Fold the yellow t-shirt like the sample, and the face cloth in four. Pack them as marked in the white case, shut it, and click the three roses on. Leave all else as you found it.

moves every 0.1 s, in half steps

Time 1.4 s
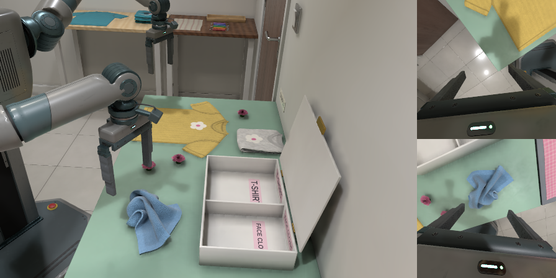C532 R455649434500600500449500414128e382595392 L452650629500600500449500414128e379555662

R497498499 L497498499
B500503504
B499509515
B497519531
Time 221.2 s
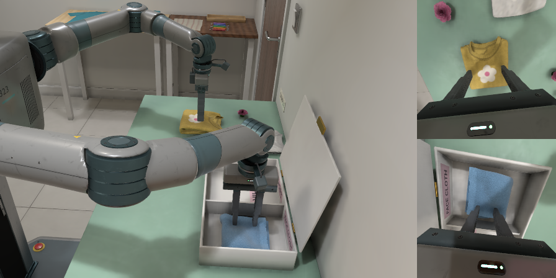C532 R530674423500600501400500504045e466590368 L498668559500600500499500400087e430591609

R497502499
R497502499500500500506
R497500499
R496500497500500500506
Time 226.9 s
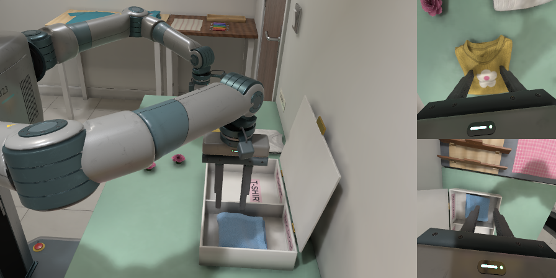C532 R517638400500600500400500504041e451571345 L498678559501600500500500400071e431595609

hold
L498504501501500502503
L498504501503500501496
hold
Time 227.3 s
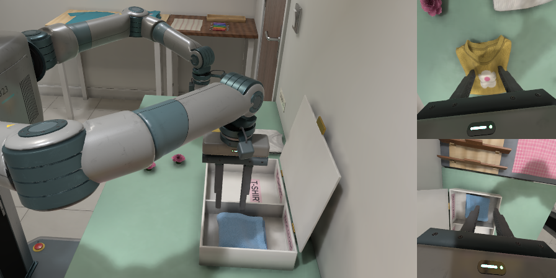C532 R517638400500600500400500504041e451571345 L498678559500600500500500400065e431595609

hold
L497504499500500500500
L498504501500500500493
hold
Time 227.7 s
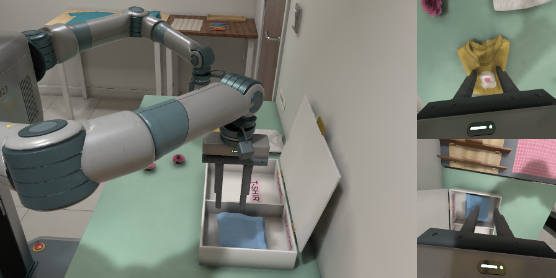C532 R517638400500600500400500504041e451571345 L498678558500600500500500400058e431595609

hold
hold
L496504502500500500494
hold
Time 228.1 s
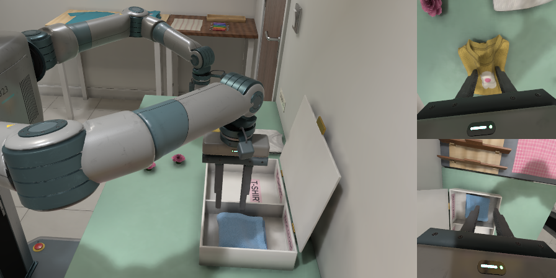C532 R517638400500600500400500504041e451571345 L498678559500600500500500400053e431595609

L496504500500500500493
hold
L497504499501500502494
hold
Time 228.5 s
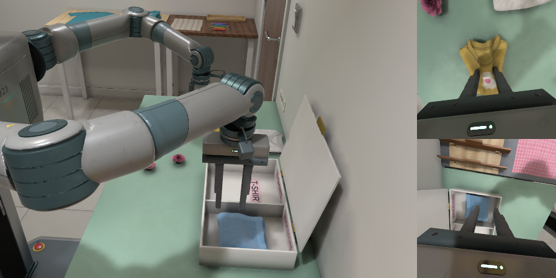C532 R517638400500600500400500504041e451571345 L498678558500600500500500400041e430595609

L498506501501500502493
hold
L498504501502500499493
hold
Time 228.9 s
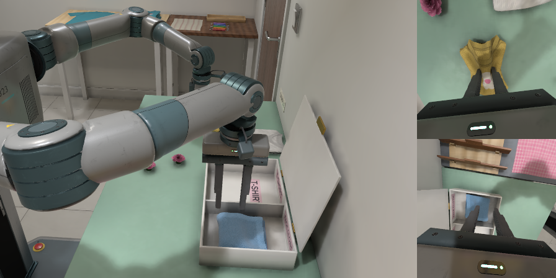C532 R517638400500600500400500504041e451571345 L498678558500600500500500400028e431595609

L498504501502500499493
L496506502
L496506502500500500492
hold
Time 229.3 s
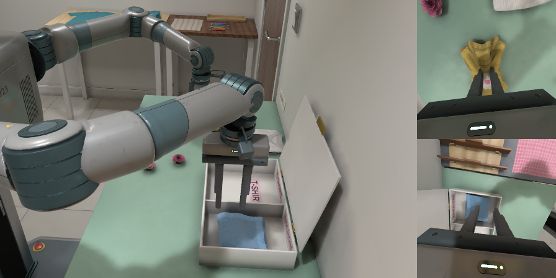C532 R517638400500600500400500504041e451571345 L498678558501600500499500400019e431595609

L498504501500500500491
L497504499501500502491
L497506499501500502492
hold
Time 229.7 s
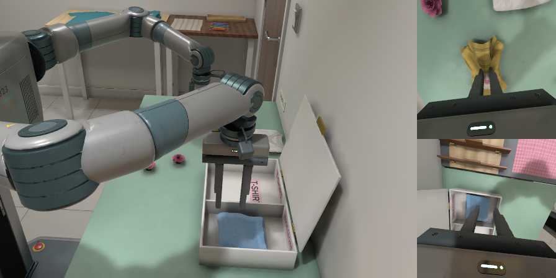C532 R517638400500600500400500504041e451571345 L498678558500600501499501400015e431595609

L498504501500498500493
L498504501500498500493
L498506501500498500493
L497506499500500500500
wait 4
L496498502
L496492502
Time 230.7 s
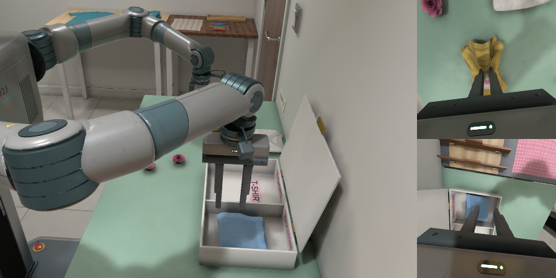C532 R517638400500600500400500504041e451571345 L498677559500600500499500400014e431595609

L496482502
L497474499
L497464499
L497458499
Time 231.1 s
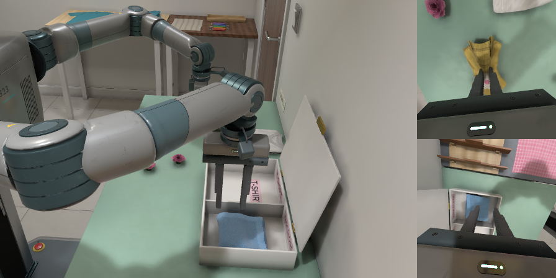C532 R517638400500600500400500504041e451571345 L498674559500600500499500400014e430594609

L497456499
L497458499
L497464499498500501500
L498472501
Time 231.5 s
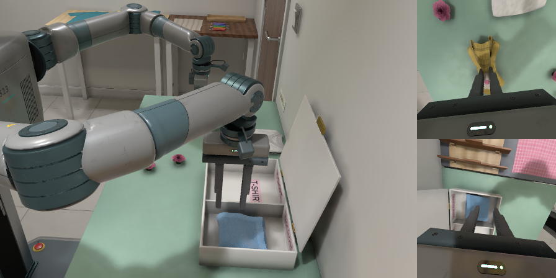C532 R517638400500600500400500504041e451571345 L498668559500600500499500400014e430592610

L498480501
hold
L499494498500498500500
hold
hold
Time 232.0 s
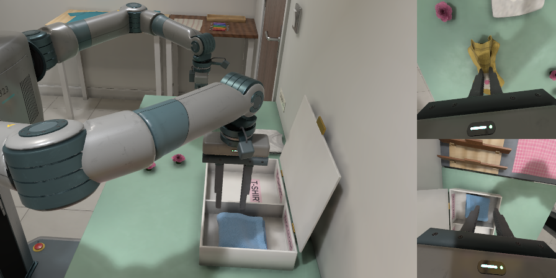C532 R517638400500600500400500504041e451571345 L498666559500600500500500400014e429591610

hold
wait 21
L498490496
L499484494
L502474490
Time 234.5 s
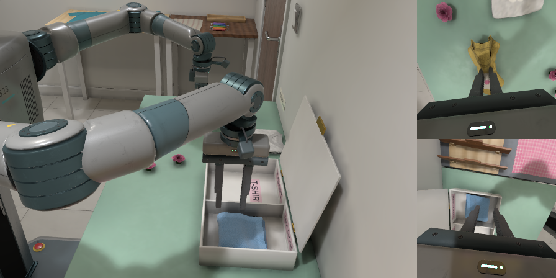C532 R517638401500600500400500504041e451571345 L498665559500600500500500400014e430591610

L505468487
L508462483
L508458480
L508458480502500499500
